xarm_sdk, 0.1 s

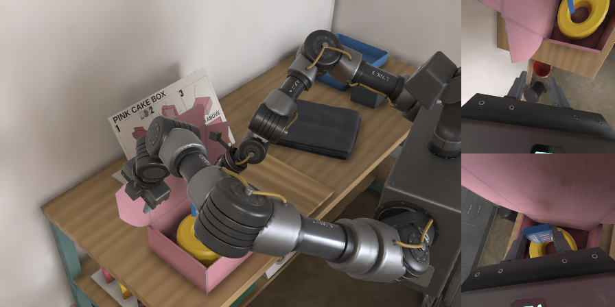R 611 120 212, 63 33 -70, 23 -95 -23, 49. L 635 334 335, 39 -16 -91, -88 21 -42, 44. Base. Camera 46 980 1188, 37 -67 -64, -88 -48 1
right.set_servo_cartesian([611.5, 119.7, 211.8, -161.5, -42.3, 0.8])
right.set_gripper_position(375)
left.set_servo_cartesian([635.4, 333.9, 334.7, -155.2, -3.1, -104.9])
left.set_gripper_position(343)
base.move(0.0, 0.0, 0.0)

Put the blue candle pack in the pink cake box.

right.set_servo_cartesian([638.4, 158.6, 208.5, -174.5, -52.2, 21.0])
right.set_gripper_position(338)
left.set_servo_cartesian([635.4, 333.7, 335.0, -155.2, -3.1, -104.9])
